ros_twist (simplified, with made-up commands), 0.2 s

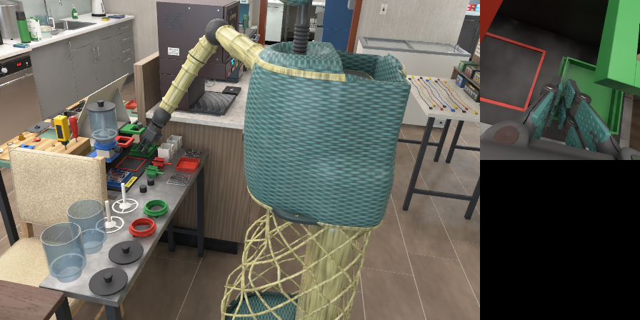R 758 -594 48, 50 -4 -87, -9 -100 -1, 7. Base. Camera 126 1156 952, 6 -88 -46, -99 -9 4

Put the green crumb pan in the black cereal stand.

twist: {linear: {x: 0.006, y: 0.004, z: -0.006}, angular: {x: -0.05, y: 0.07, z: -0.02}}
gripper: {position: 0.000}
cmd_vel: {linear: {x: 0.000, y: 0.000}, angular: {z: 0.00}}
